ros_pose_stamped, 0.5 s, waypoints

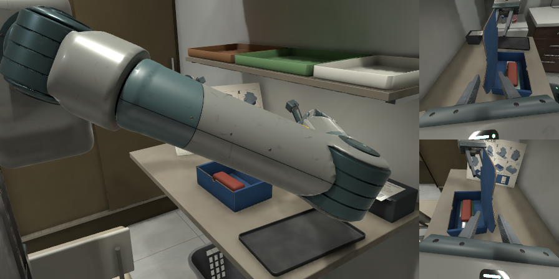R 654 -6 168, 17 80 -58, 98 -21 -1, 51. L 643 257 168, 25 -78 -58, -95 -31 1, 54. Base. Camera 41 -753 581, 43 83 -35, 88 -48 -5
right_pose: {position: {x: 0.6540, y: -0.0058, z: 0.1678}, orientation: {x: -0.693, y: -0.555, z: -0.354, w: 0.293}}
right_gripper: {position: 0.0511}
left_pose: {position: {x: 0.6431, y: 0.2566, z: 0.1682}, orientation: {x: 0.719, y: -0.521, z: 0.370, w: 0.274}}
left_gripper: {position: 0.0542}
base: {forward: 0.0000, left: 0.0000, turn_left: 0.000}

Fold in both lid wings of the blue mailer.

right_pose: {position: {x: 0.6543, y: -0.0061, z: 0.1674}, orientation: {x: -0.694, y: -0.555, z: -0.353, w: 0.293}}
right_gripper: {position: 0.0451}
left_pose: {position: {x: 0.6436, y: 0.2569, z: 0.1679}, orientation: {x: 0.719, y: -0.520, z: 0.370, w: 0.275}}
left_gripper: {position: 0.0452}
